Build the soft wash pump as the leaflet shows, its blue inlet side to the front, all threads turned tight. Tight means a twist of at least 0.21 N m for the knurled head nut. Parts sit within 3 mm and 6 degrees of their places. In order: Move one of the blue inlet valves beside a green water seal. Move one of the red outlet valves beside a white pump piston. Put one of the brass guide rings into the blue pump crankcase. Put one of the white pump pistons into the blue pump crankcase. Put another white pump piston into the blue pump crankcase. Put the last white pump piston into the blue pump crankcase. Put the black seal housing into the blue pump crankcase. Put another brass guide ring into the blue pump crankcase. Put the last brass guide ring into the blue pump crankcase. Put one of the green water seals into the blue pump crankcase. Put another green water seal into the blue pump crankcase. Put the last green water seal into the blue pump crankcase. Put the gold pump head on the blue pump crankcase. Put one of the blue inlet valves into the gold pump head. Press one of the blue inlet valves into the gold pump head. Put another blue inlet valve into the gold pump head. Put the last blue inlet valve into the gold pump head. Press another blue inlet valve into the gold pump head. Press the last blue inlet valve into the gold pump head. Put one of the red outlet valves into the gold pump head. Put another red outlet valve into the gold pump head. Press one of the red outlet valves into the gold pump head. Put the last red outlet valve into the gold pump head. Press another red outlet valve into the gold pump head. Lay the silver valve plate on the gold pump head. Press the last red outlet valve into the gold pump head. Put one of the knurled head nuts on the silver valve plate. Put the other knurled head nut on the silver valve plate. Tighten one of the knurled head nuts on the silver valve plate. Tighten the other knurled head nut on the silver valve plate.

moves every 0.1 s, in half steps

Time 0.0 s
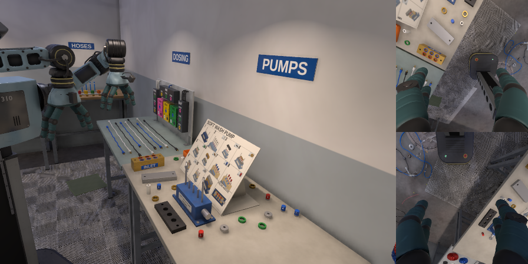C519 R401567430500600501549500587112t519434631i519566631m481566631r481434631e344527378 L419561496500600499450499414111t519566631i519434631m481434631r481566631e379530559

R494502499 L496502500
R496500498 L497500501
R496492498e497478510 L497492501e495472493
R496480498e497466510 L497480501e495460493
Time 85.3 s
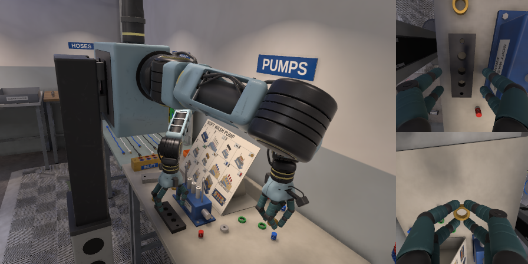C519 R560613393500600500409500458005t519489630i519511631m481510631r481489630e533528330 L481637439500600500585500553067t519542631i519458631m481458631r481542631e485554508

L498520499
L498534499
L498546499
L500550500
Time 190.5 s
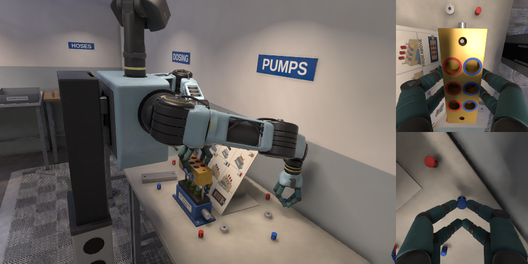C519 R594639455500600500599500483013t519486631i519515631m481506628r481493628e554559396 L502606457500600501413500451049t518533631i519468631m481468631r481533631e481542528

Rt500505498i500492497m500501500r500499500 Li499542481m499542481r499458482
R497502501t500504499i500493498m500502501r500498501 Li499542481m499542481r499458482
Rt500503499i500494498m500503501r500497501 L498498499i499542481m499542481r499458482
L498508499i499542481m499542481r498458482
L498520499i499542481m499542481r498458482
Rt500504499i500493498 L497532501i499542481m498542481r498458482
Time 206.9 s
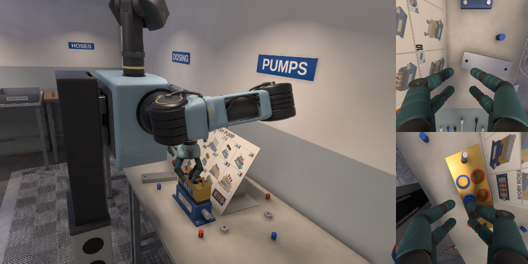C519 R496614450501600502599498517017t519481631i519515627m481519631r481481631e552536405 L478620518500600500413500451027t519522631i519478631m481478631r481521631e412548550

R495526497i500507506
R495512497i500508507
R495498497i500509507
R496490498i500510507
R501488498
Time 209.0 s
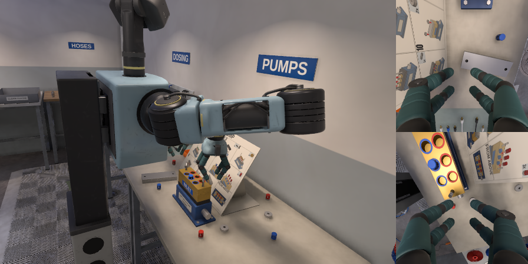C519 R519604436499600501598501517027t519478631i519522631m481522631r481478631e555534372 L478620518500600500413500451027t519522631i519478631m481478631r481521631e412548550

R580572448
R559584461
R536580476
R518566487
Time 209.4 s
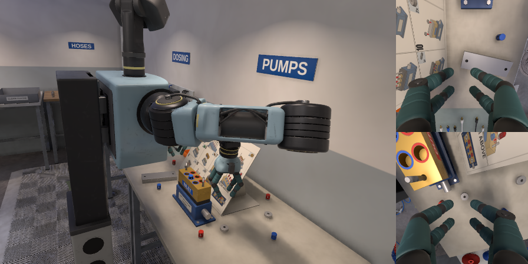C519 R529616429499600500598501517027t519478631i519522631m481522631r481478631e553540361 L478620518500600500413500451027t519522631i519478631m481478631r481521631e412548550

R507542495
hold
hold
hold
hold
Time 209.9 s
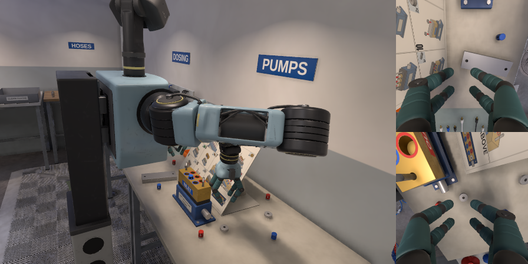C519 R530620429500600500598500517027t519478631i519522631m481522631r481478631e553542362 L478620518500600500413500451027t519522631i519478631m481478631r481521631e412548550

R500506500
Re498480499 L501504498e500482500
Re500474500 Le502474501
Re501468503 Le506466501
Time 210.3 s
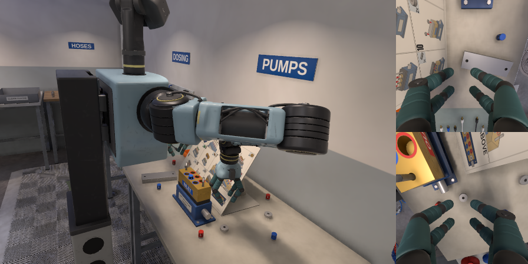C519 R530620429500600500598500517027t519478631i519522631m481522631r481478631e554541362 L479620518500600500413500451027t519522631i519478631m481478631r481521631e413547550

Re501464503 Le506462501
Re502462505 Le506458501
Re502460505 Le508456502
Re502460505 Le506456501
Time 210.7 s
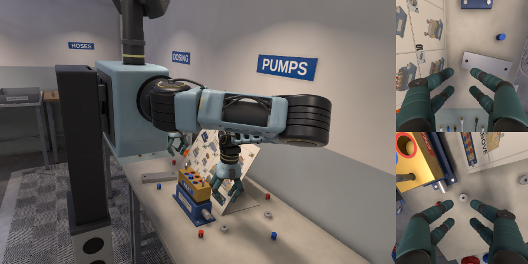C519 R530620429500600500598500517027t519478631i519522631m481522631r481478631e554537364 L479620518500600500413500451027t519522631i519478631m481478631r481521631e415542551

Re501462503 Le506460501
R498502499e501466503 Le502464501
R498500499e499470497 L498502499
hold
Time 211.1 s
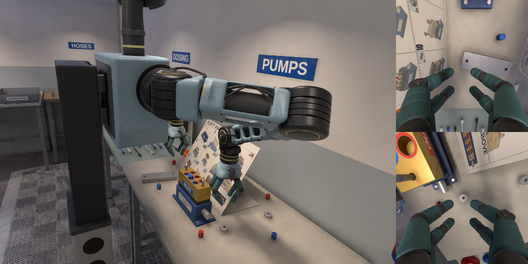C519 R530620429500600500598500517027t519478631i519522631m481522631r481478631e555534366 L478620518500600500413500451027t519522631i519478631m481478631r481521631e418537551

hold
hold
hold
R514498494500502500500 L495498488500502500500
R534496487500504500500 L486498475500504500500
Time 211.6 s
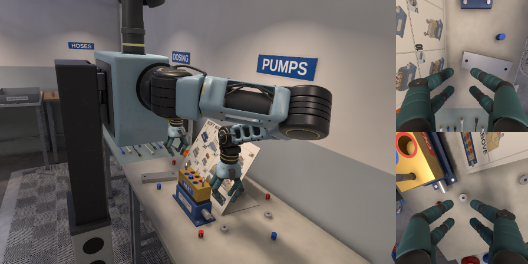C519 R530620429500600500599500517027t519478631i519522631m481522631r481478631e555534366 L478620517500600500413500451027t519522631i519478631m481478631r481521631e418536551

R565510476500508500500 L472522451500508500500
R589530466500510500500 L458548430500512500500
R608548460500512500500 L447564413500516500500
R617556456501514498500 L441566403500516500500
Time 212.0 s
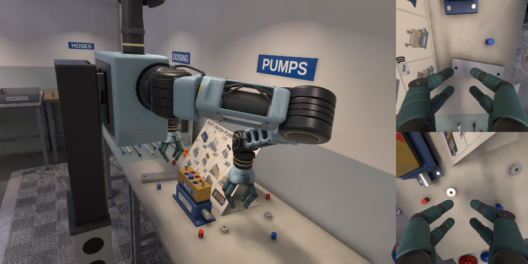C519 R543623425499600500599501512027t519478631i519522631m481522631r481478631e553534359 L472625508500600500410500457027t519522631i519478631m481478631r481521631e420539551

R621554456501514498500e484512462 L440558404500516500500
R621550456499514497500 L445550412500514500500
R616546457499512497500 L458546434498510499500e516536491
R605542461499512497500 L473542456498508499500e506528492
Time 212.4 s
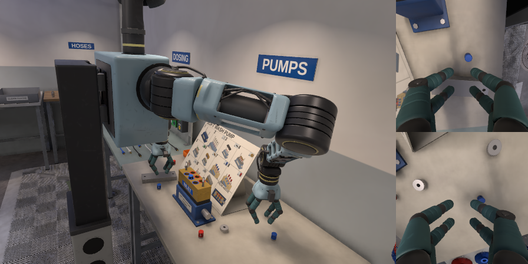C519 R563631417499600500600501505027t519478631i519522631m481522631r481478631e551537356 L464634494500600501407500464027t519522631i519478631m481478631r481522631e427548550

R577542471501510498500 L486532479
R548540483
R523530492
L498504499
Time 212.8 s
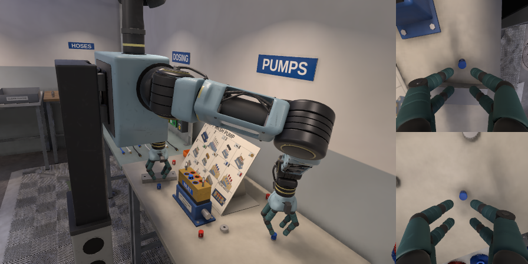C519 R573638414500600500600500500027t519478631i519522631m481522631r481478631e551540357 L462638491500600500406500466027t519522631i519478631m481478631r481522631e428551549

hold
hold
hold
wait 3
R499502502 L497504501
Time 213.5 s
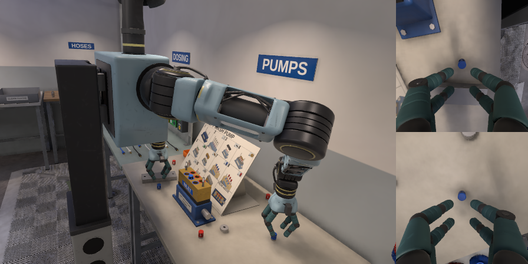C519 R573638414500600500600500500027t519478631i519522631m481522631r481478631e551540357 L462638491500600500406500466027t519522631i519478631m481478631r481522631e428551549

hold
hold
L498504499
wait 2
R500518500 L501518498
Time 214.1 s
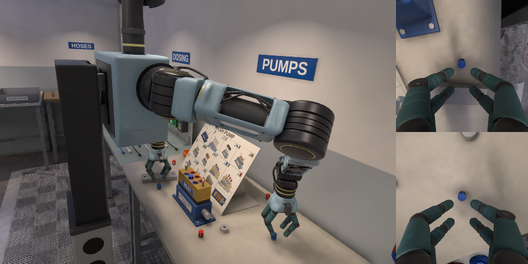C519 R573638414500600500600500500027t519478631i519522631m481522631r481478631e551540358 L462638491500600500406500466027t519522631i519478631m481478631r481522631e427551549

R499532502 L502534496
R499544502 L502546496
R499546502 L501548498
R500538500 L499538497
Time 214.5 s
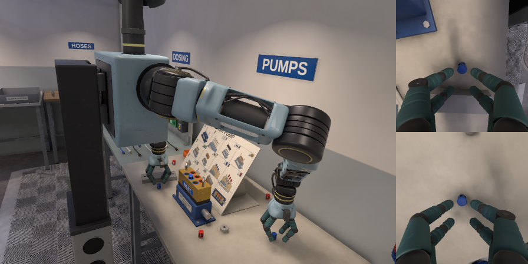C519 R573645414500600500600500500027t519478631i519522631m481522631r481478631e552543360 L462645491500600500406500466027t519522631i519478631m481478631r481522631e430554548

R498524499t500504500i500495500m500495500r500505500 L498524499t500496500i500504500m500505500r500495500
R500514500 L498514499
Rt500504500i500495500r500505500 Lt500496500i500504500m500505500r500495500
Rt500504500i500495500m500495500r500505500 Lt500496500i500504500m500505500r500495500
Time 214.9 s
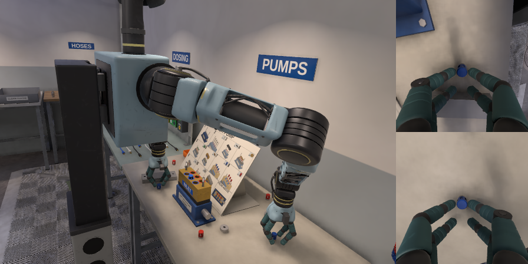C519 R573647414500600500600500500019t519482631i519517631m481517631r481483631e552544361 L462647491500600500406500466019t519518631i519482631m481483631r481517631e431555548

Rt500502500i500495499m500496499r500504499 Lt500498500i500502500m500501500r500499500
Rt500511496i500482493m500482493r500518493 Lt500493498i500511496m500511496r500488496
Rt500519491i500471485m500472485r500528485 Lt500485494i500523490m500523489r500477489
R498498499t500519491i500472485m500474486 L498498499t500482491i500528485m500528485r500472484
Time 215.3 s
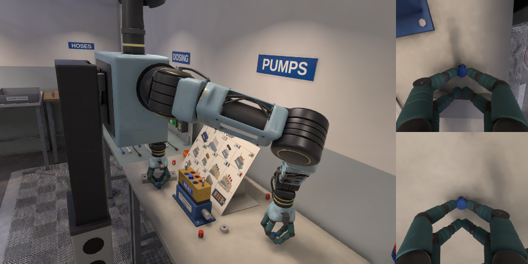C519 R573647414500600500600500500012t519485630i519513630m481505627r481495627e552544361 L462647491500600500406500466012t519514630i519486630m481494627r481505627e431555548

R500490500t500517493i500475487m500483491r500517491 L498492499t500484493i500525488m500519490r500481490
R500480500t500515494i500477488m500486492r500514492 L498482499i500523489m500515492r500485492
R500474500t500514494i500478489m500487493r500513493 L498474499t500487494i500522490m500513493r500487493
R500470500t500513495i500479490m500489494r500512494 L501470498t500487495i500521491m500512494r500488494
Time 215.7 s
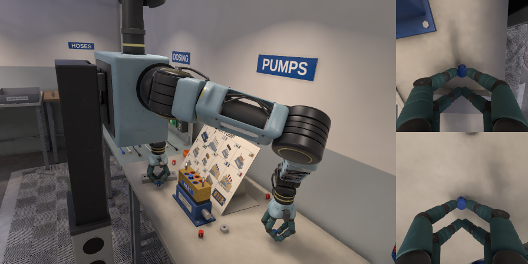C519 R573643414500600500600500500012t519486630i519513630m481505627r481494627e552543360 L462643491500600500406500466012t519514630i519486630m481494627r481505627e430554548

R500470500t500512496i500481491m500490495r500511495 L500470500t500488496i500520492m500511495
R500478500r500510495 L501480498t500489496i500519492r500489495
Rt500512496i500482492m500491496 Li500518492m500510495r500490495
Rt500511496i500483493m500492496r500509496 Lt500490496i500516493m500508496r500492496
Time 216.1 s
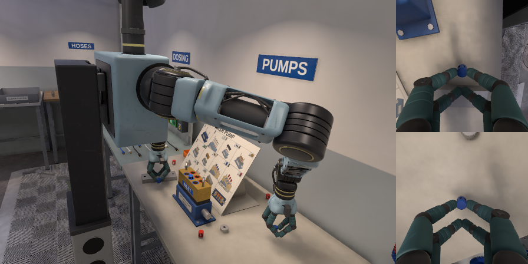C519 R573640414500600500600500500012t519485630i519513631m481506628r481494628e551541358 L462639491500600500406500466012t519514630i519486631m481494628r481505628e428552549

Rt500510497i500485494m500493497r500507497 Lt500491497i500514494m500506497r500493497
Rt500509496i500486494m500494497r500506497 Lt500492498i500513495m500505498r500495498
Rt500508497i500487495m500496498r500505498 Lt500493498i500512495
Rt500507498i500489496m500497499r500503499 L503492499500496500500i500511496m500504499r500496499
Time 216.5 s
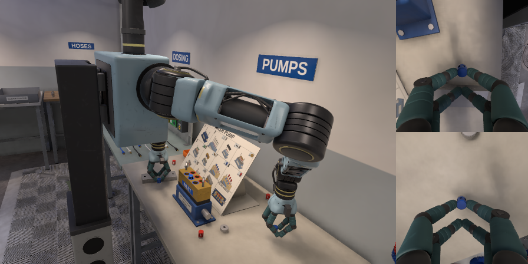C519 R573639414500600500600500500012t519485630i519514631m481506628r481494628e551541358 L462639491500600500406500466013t519515631i519486631m481494628r481506628e428552549

Rm500498499 L510474498500492500500t500494498i500510496m500502499r500498499
Rm500497499 L530452500500484500500t500495498i500508497m500501499r500499499
Rt500507498i500489496m500498499r500503499 L554432497500474500500t500496499i500507498m500500499r500500499
Rt500506498i500491496m500499499r500501499 L575420495500464500500i500506498m500499500r500501500
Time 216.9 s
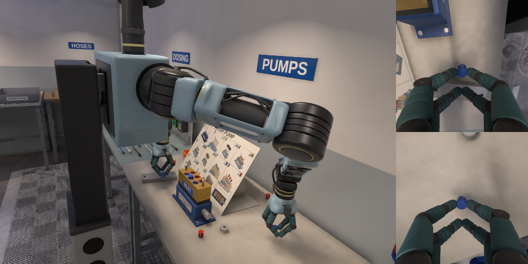C519 R573639414500600500600500500013t519485631i519514631m481507628r481493628e551541358 L468631491500600500410500457013t519515631i519485631m481493628r481507628e429550549

Rt500505498i500492497m500499500 L588414493500460500500i500507497m500501500r500499500
Rt500504498i500493497m500501500r500499500 L593412491500458500500t500494498i500509497m500502500r500498500
L594410485500456500500e576458498
Rt500505499i500491497m500499500r500501500 L591408474500456500500t500495498i500508497
